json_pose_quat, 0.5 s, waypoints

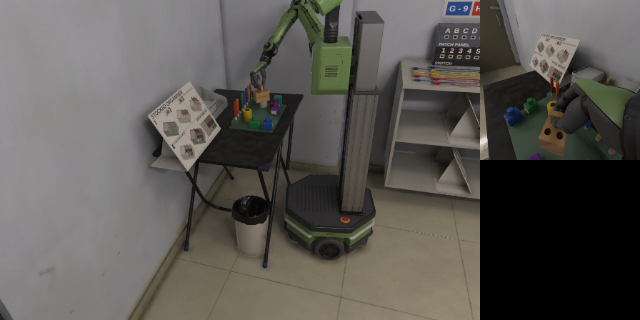R 397 -171 876, -21 46 -86, 91 41 -1, 6, tips 15 34 124, 24 56 126, 6 56 125, -10 44 55. Base. Camera 190 1776 1628, 15 -83 -53, -99 -14 -6
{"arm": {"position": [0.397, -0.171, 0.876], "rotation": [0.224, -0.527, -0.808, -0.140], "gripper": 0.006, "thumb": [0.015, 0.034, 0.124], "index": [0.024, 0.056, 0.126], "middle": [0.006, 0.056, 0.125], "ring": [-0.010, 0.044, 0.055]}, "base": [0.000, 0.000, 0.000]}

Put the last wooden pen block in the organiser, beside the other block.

{"arm": {"position": [0.396, -0.172, 0.904], "rotation": [0.223, -0.529, -0.807, -0.141], "gripper": 0.000, "thumb": [0.019, 0.062, 0.112], "index": [0.021, 0.042, 0.120], "middle": [0.005, 0.042, 0.117]}}
